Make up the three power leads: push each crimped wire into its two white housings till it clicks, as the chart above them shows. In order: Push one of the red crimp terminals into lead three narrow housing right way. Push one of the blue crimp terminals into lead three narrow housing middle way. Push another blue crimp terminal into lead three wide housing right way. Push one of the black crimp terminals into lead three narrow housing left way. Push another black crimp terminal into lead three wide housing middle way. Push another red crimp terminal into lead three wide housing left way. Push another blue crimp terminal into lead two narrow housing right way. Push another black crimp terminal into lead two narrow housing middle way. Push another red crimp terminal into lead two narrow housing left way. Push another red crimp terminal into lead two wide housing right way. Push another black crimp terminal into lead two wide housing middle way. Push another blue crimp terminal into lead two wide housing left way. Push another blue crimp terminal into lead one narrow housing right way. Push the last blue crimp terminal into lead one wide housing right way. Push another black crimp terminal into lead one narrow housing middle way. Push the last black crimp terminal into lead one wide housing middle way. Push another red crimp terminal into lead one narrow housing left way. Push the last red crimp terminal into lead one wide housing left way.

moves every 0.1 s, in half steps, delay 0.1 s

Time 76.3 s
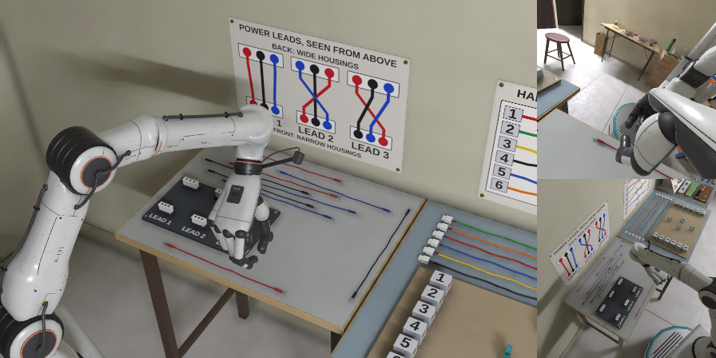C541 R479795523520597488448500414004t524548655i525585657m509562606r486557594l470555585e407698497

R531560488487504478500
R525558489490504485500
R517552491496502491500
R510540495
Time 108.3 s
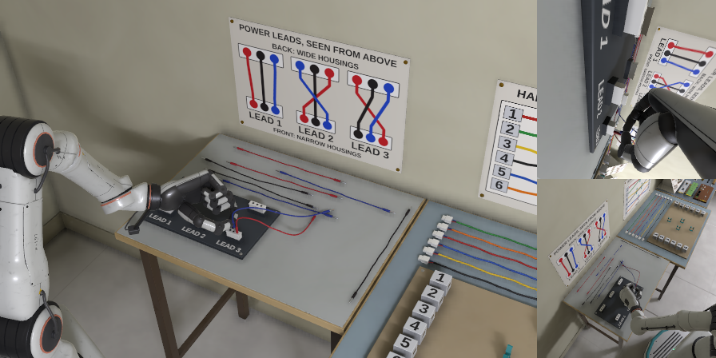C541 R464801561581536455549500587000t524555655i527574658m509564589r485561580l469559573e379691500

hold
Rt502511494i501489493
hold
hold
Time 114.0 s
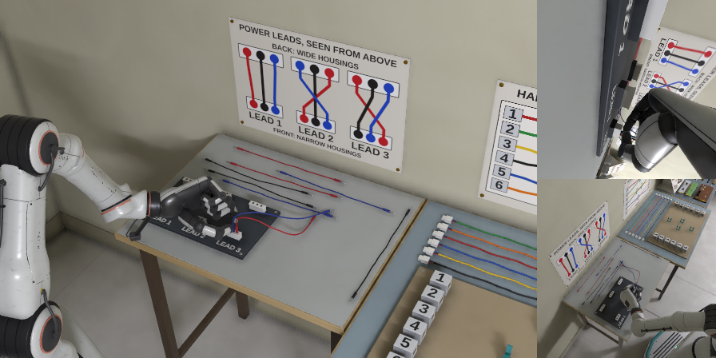C541 R464805561582536456549495587000t523555655i526574658m509564589r486561580l469559573e380693504

R500510496
hold
R499510497
hold
hold
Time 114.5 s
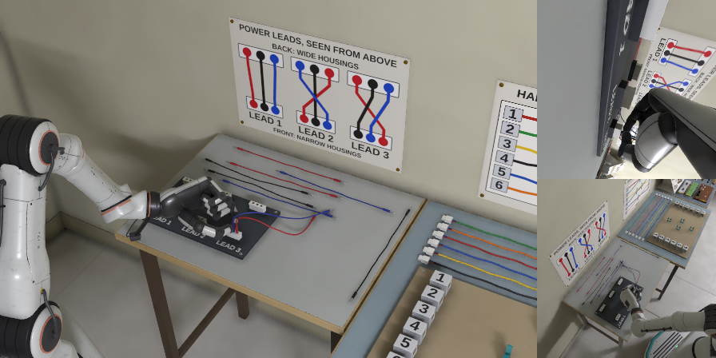C541 R464805561582536456549495587000t523555655i526574658m509564589r486561580l469559573e380693504

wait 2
R501508498t504513493i503488493
Rt501500500i500499500
R499506497t500499500i499501500
R499504497t500498500i498502500
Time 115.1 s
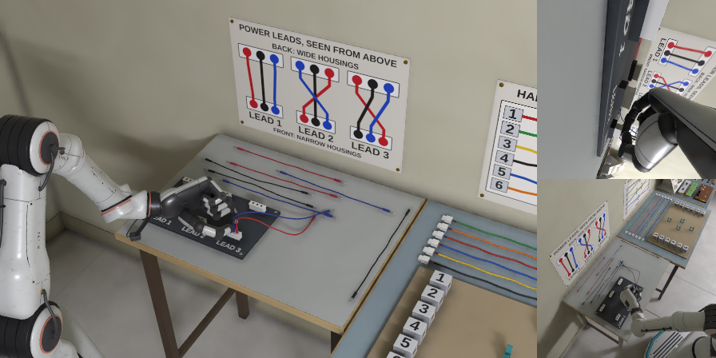C541 R464805561582536456549495587000t523555655i529574658m509564589r486561580l469559573e380693504

R502500497t500497500i499503500
R502498497t500497500i499503500
Rt501492500i498512500m500499506r500497504l500499502
R498496499t501494499i499510499m500499504r500496505l501497508
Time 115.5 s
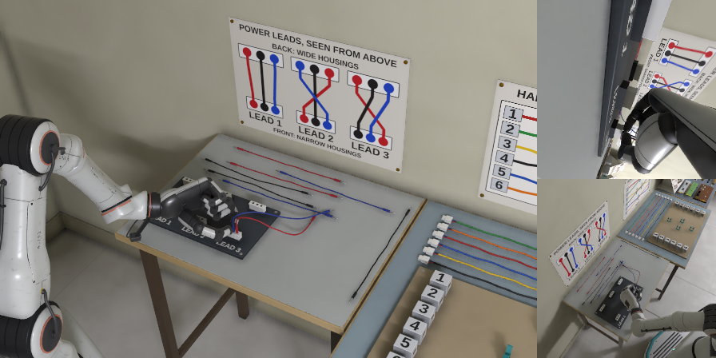C541 R464806561582536456549495587000t523552655i526577658m509564589r486561580l469559573e380693504

R496494500t501497499i499506499m500499510r500496506l500499506
R492492502m500499510r500499508l500499503
R484484507t501501500m500500509l500500502
R478468513502500501500m500499504r500501505l501500502
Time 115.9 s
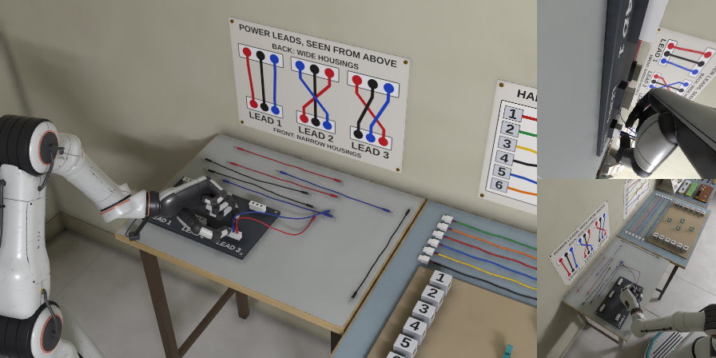C541 R463805561582536456549496587006t524547654i525586657m509562600r486556587l469557579e380693504

R485446514510506506500i500499500m499500503r500500503l501500502
R497432512520516510500l501500502
R518428509530524516500l500500502
R537436501537528520500r500500501l500500502
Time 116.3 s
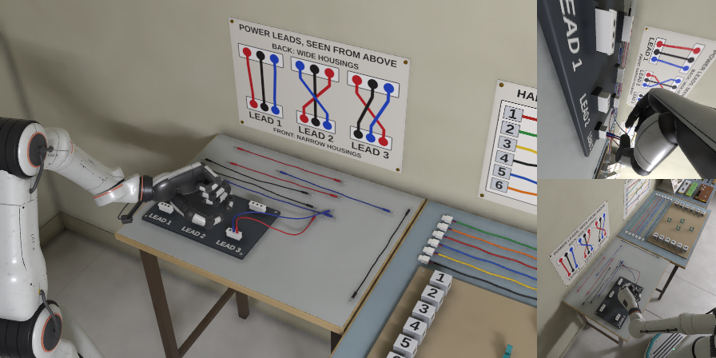C541 R460795564579542455553491584005t525547655i525586657m509561605r486557593l469557581e377689497

R549452497542530520500l500499502
R553466497542532520500
R555478498540530519500l501499501
R556482496543530518500
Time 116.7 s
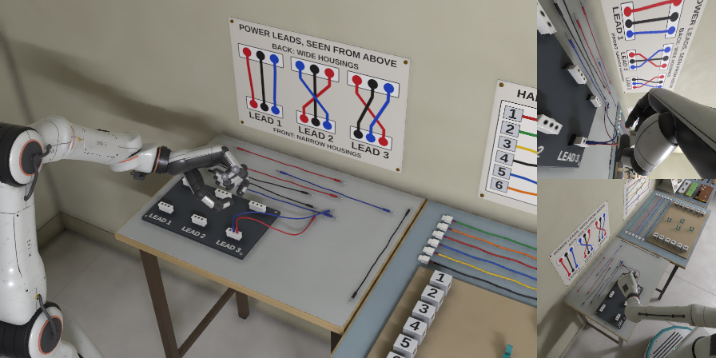C541 R468786564559567454573479564005t525547655i525586657m509561605r486557594l469556584e378687490

R554488495543530518500
R554490495543530518500
R554494495543530518500
R554496495543530518500
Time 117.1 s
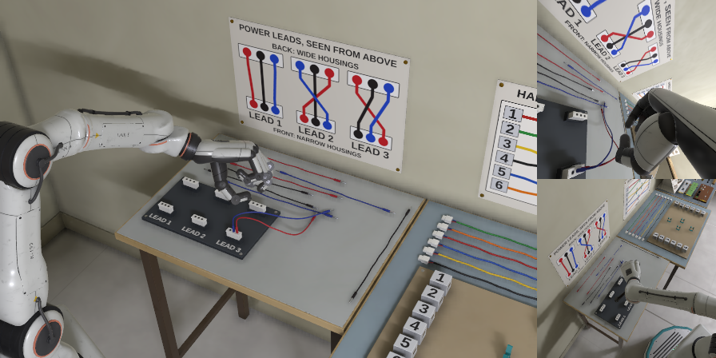C541 R479784565537587468590475537005t525547655i525586657m509561605r486557594l470555584e382687488

R557498494541530517500
R559498495540530519500
R561500495542530520500
R567502493543530518500i501499499
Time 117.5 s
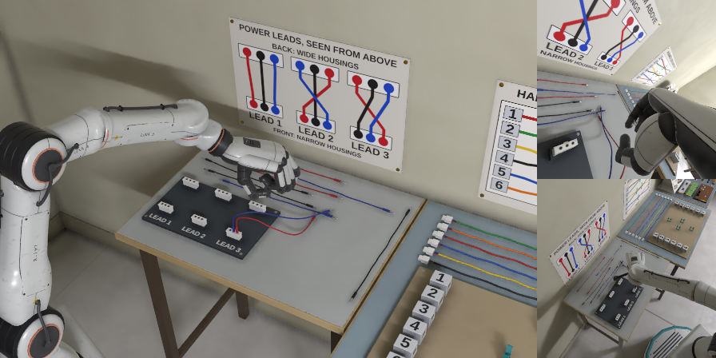C541 R491785566518598490598483508005t525547655i525586657m509561605r486557594l470555584e388688489

R574506493539530516500
R582510495536526514500
R574516498521514508500i499500500
R560518497
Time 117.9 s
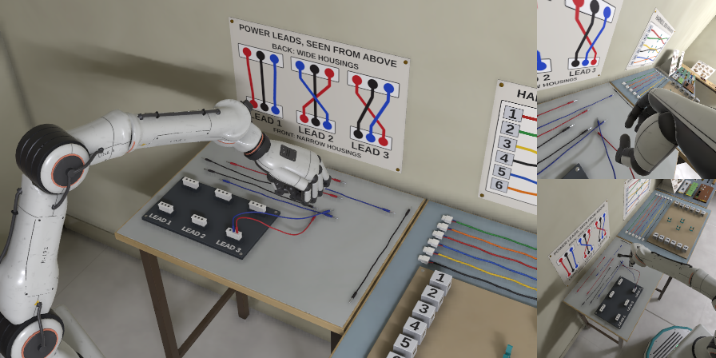C541 R506787567504598517599499483004t525547655i526586656m508561605r486557594l470555584e398692490

R532510498
R508502498
hold
hold
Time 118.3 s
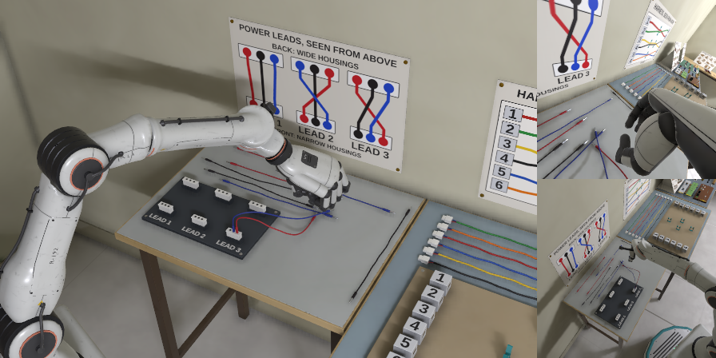C541 R515789567503598520598501481005t525547655i525586656m508561605r486557594l470555584e404695492

hold
Ri501500500
hold
hold
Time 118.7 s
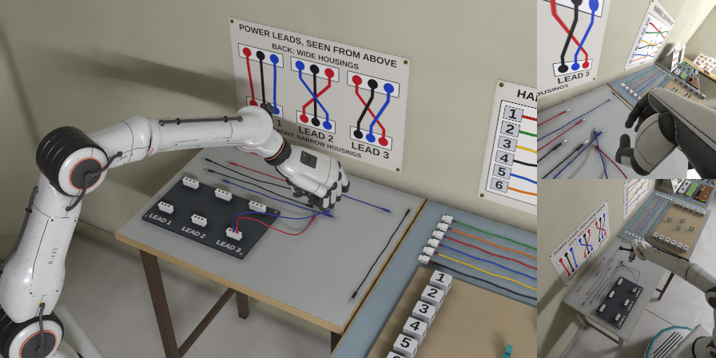C541 R515790567504598520598500481005t525547655i526586657m508561605r486557594l470555584e403695492

Ri499500500
hold
R498498499
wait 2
R498498499
hold
R497498501500504500500
R496502511500518500500
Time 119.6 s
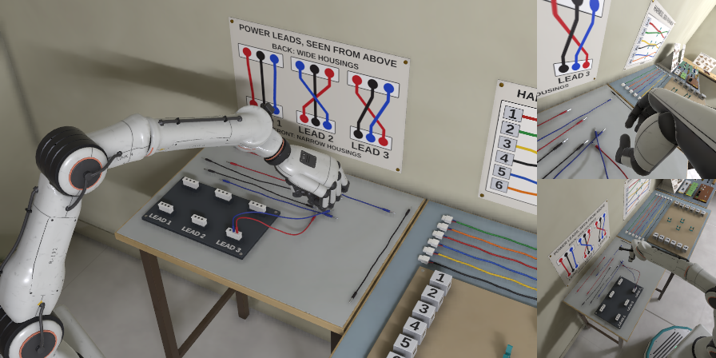C541 R515790567504598520598500481005t525547655i525586657m508561605r486557594l470555584e403695492

R492508521500532500500
R491512523500548500500
R491510523500558500500
R491510523500562500500
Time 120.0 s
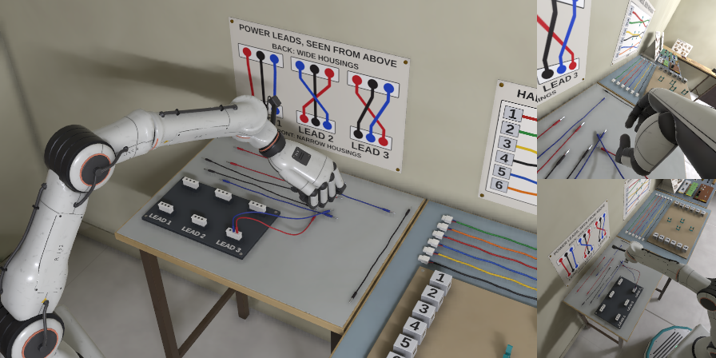C541 R513791571509598519589501454005t525547655i525586657m508561605r486557594l470555584e405698499

R492510521500562500500
R493512524498558499500
R492514528497548501500
R493512519499528502500
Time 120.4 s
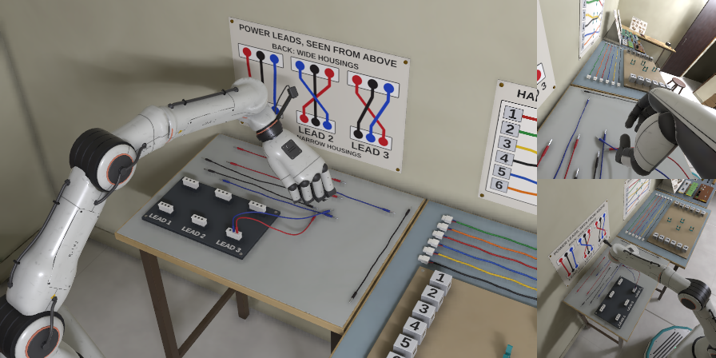C541 R512793576517598513560500420005t525547655i525586657m508561605r486557594l470555584e411710512

hold
hold
hold
Ri501499500
hold
